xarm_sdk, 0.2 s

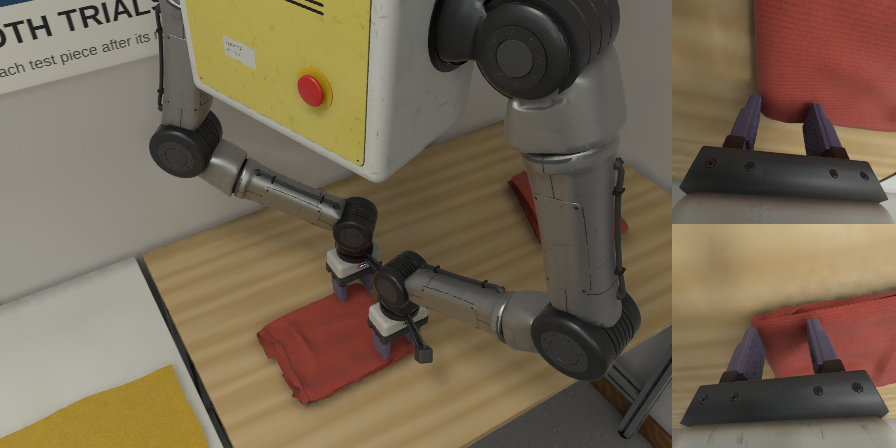R 92 -83 45, 0 0 -100, -94 33 0, 50. L 142 59 46, 0 0 -100, -94 33 0, 50. Base. Camera -492 -436 998, 55 47 -70, 65 -76 0
right.set_servo_cartesian([92.2, -82.9, 45.3, -179.9, 0.0, -109.3])
right.set_gripper_position(451)
left.set_servo_cartesian([142.0, 58.8, 45.7, 179.8, 0.1, -109.4])
left.set_gripper_position(453)
base.move(0.0, 0.0, 0.0)

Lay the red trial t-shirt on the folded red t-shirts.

right.set_servo_cartesian([91.4, -83.0, 34.6, -179.9, 0.0, -109.3])
left.set_servo_cartesian([141.8, 58.4, 35.4, 180.0, 0.1, -109.4])
base.move(0.1, 0.0, 0.0)
